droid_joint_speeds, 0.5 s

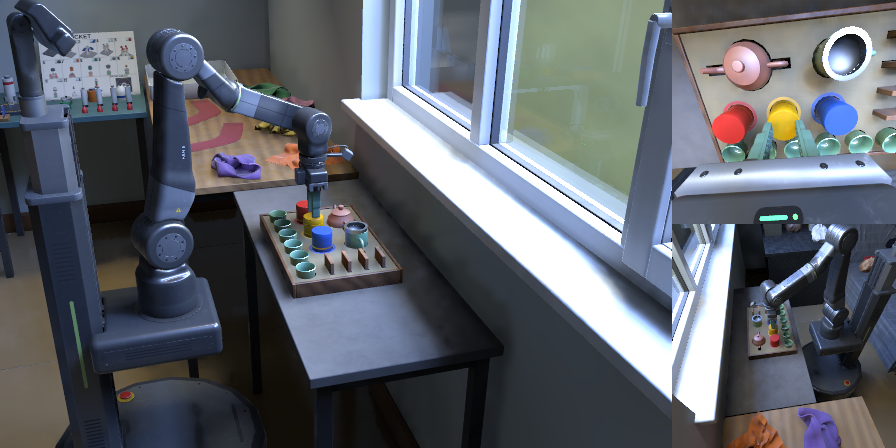R joints -16 16 98 0 66 17, 445 42 842, 0 0 -100, -2 -100 0, 32. Torso joints 253. Base. Camera 4 -1598 1584, 26 87 -42, 96 -29 0

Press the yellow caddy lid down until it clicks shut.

[0.00, 0.02, 0.02, 0.00, -0.04, 0.00, 0.71, 0.000, 0.000, 0.000, 0.000]
